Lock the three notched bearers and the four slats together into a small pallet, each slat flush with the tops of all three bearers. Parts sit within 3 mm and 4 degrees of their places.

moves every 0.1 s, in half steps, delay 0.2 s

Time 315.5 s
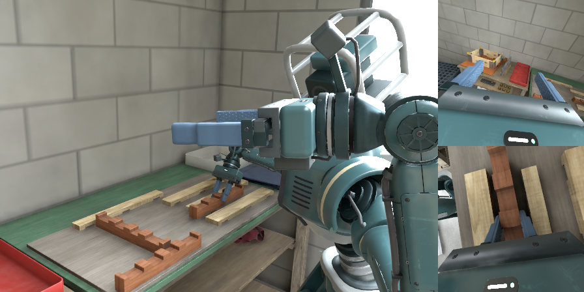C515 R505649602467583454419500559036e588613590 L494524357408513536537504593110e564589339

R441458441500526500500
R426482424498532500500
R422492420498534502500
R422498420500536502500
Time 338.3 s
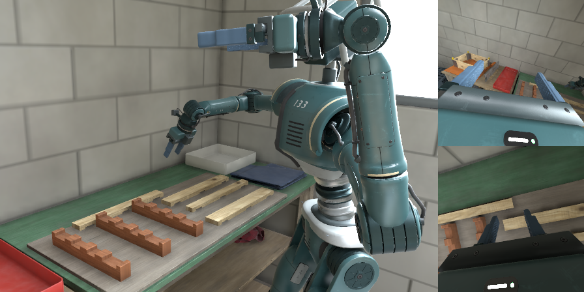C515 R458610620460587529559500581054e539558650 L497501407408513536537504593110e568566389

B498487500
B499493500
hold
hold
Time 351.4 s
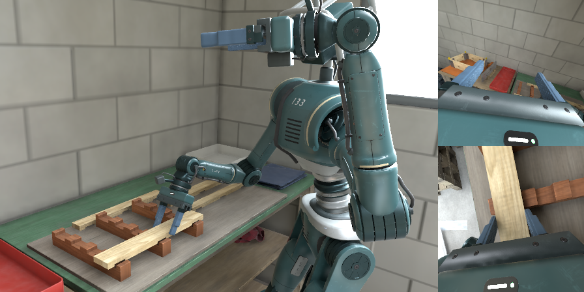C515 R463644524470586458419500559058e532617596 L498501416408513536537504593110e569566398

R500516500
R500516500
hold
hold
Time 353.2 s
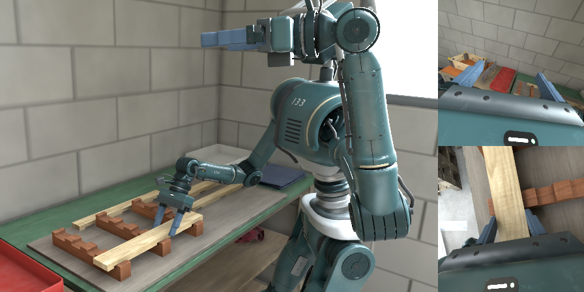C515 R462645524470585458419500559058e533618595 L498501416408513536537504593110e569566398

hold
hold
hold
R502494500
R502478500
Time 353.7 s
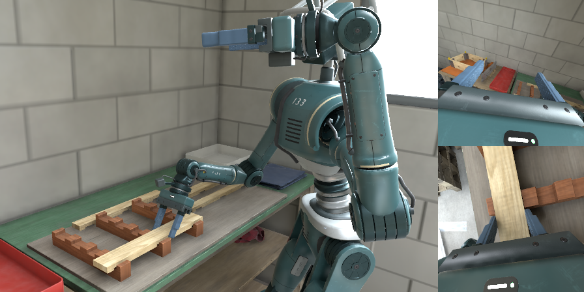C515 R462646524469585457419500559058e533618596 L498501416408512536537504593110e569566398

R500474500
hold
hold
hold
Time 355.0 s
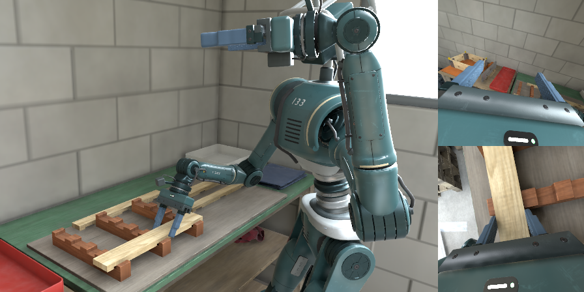C515 R462646524469585457419500559058e533618596 L498501416408513536537504593110e569566398

hold
hold
R502494500
R500478500
R500474500e496498492
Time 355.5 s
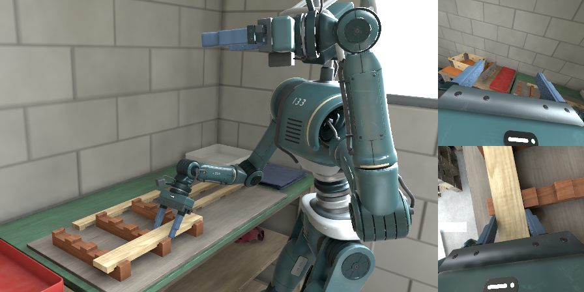C515 R462646524469584456419500559058e533618596 L498501416408512536537504593110e569566398

Re500500492
hold
hold
R502498504
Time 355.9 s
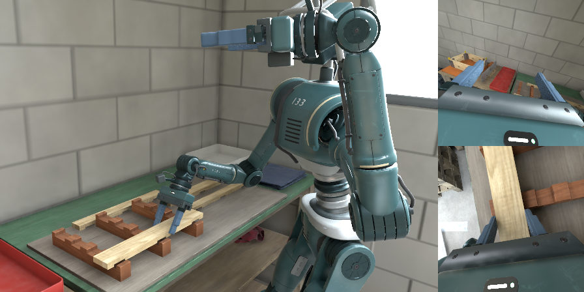C515 R463643524469585457419500559058e533618595 L498501416408512536537504593110e569566398

R506500508498502502500
R506504508
R502508504498500500500
R498512500
R500518500
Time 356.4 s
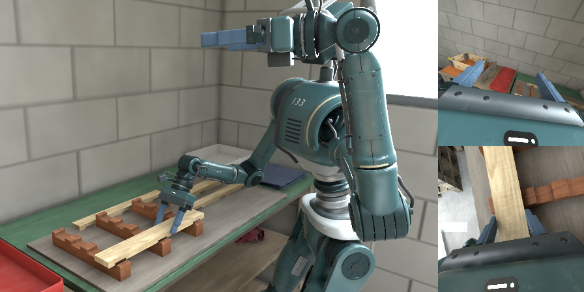C515 R463644525468584457419500559058e534618597 L498501416408513536537504593110e569566398

R502520500
R500520500
R500512500
hold
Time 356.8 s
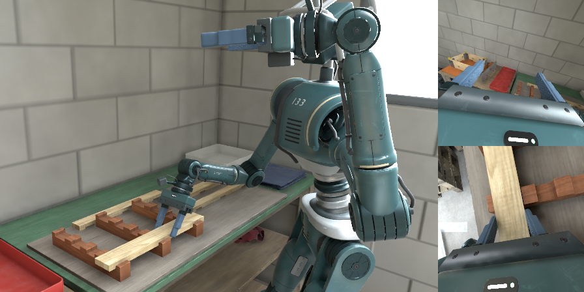C515 R463647525469584456419501559058e535619597 L498501416408512536537504593110e569566398

hold
R500500500500500500500
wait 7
R500500500500500500514
hold
hold
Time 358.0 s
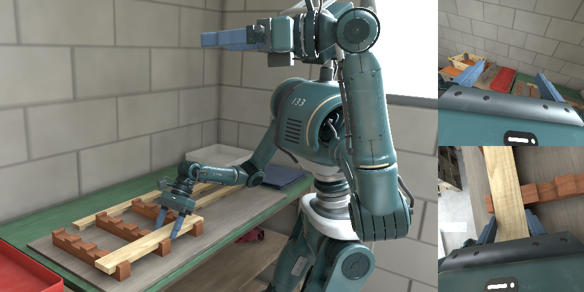C515 R463648525469584456419500559058e535619597 L498501416408513536537504593110e569566398

hold
hold
hold
R500482500
R502464504500500500478
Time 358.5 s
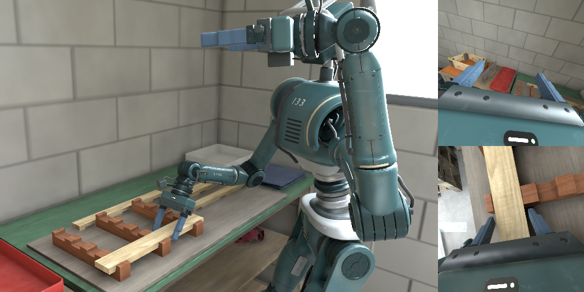C515 R463648525469584456419500559072e535619597 L498501416408513536537504593110e569566398

R511452525
R521456549
R534472576502500498500
R541490592e548502573
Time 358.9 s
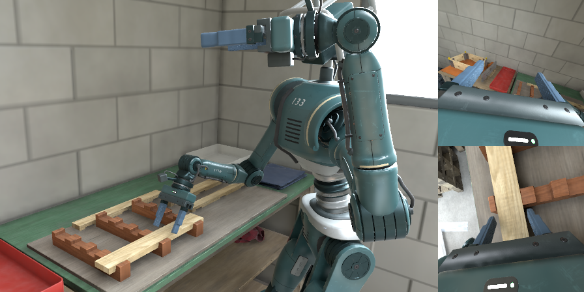C515 R464642526469584456419500559062e534618599 L498501415408513536537504593110e569566398

R545500601
R546502603
R546502603
R545502601502500498500
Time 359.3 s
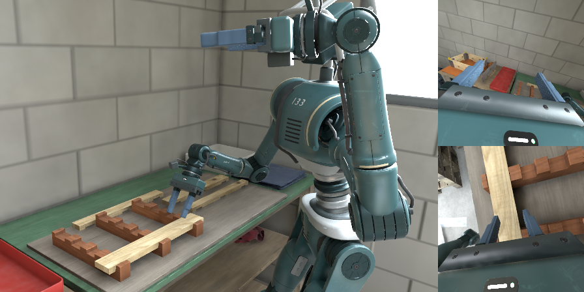C515 R472638544469585457419500559050e543618613 L498501416408512536537504593110e569566398

R544502603e570468576
R544500603
R546502603
R547502601502500500500
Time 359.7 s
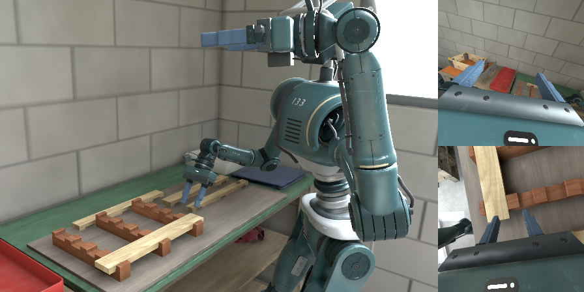C515 R481638566470585457419501559050e556613631 L498501416408512536537504593110e569566398

R545500601e577442556
R545500601502500498500e578444542
R547502601e578448530
R547502601e577454518
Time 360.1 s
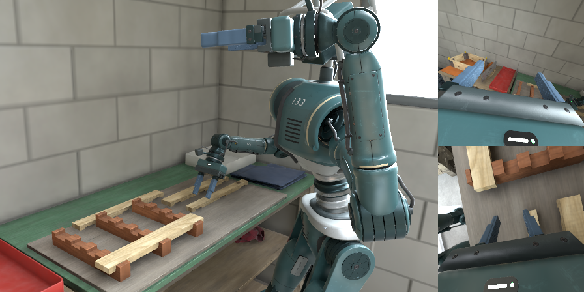C515 R491638587470585458419500559050e573601645 L498501416408512536537504593110e569566398

R546502603502500498500e574464506
R546502603
R546502603
R545504601502502498500
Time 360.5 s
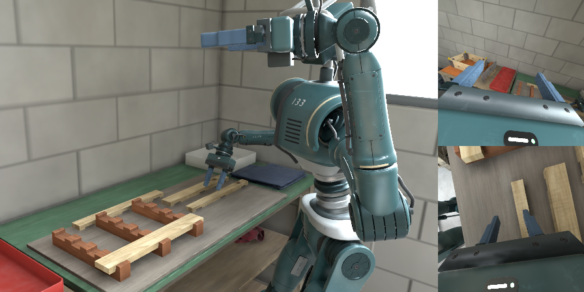C515 R500638608470586458419501559050e589592649 L498501416408512536537504593110e569566398

R543506594
R538512582
R529520560
R516524537
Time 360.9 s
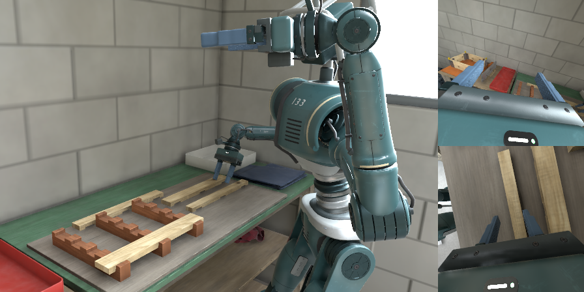C515 R509638628471586459419500559050e600588647 L498501416408512536537504593110e569566398

R507516516
hold
hold
R500516498502498500500
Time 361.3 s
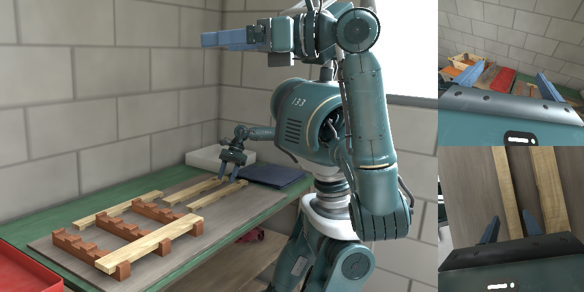C515 R513642637471586459419501559050e602587646 L498501416408513536537504593110e569566398

R500532496
R498544498
R500546498502500498500
R500542498
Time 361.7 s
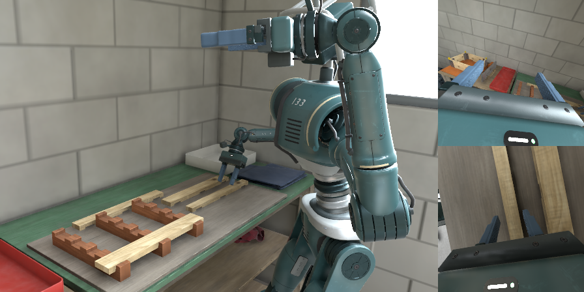C515 R513645637471587460419500558050e602588646 L498501416408513536537504593110e569566398

R500532500
R500518502
R500506500
hold
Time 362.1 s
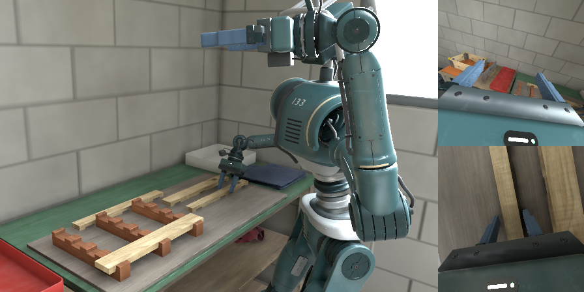C515 R513654637472587460419500558050e601590645 L498501416408513536537504593110e569566398

R500500500500500500470
R500500500
hold
hold
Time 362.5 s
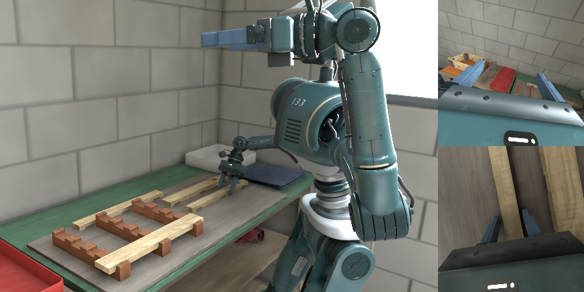C515 R513655637472587460419500558043e600591645 L498501416408513536537504593110e569566398

R500500500
hold
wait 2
R500480500
R500456500
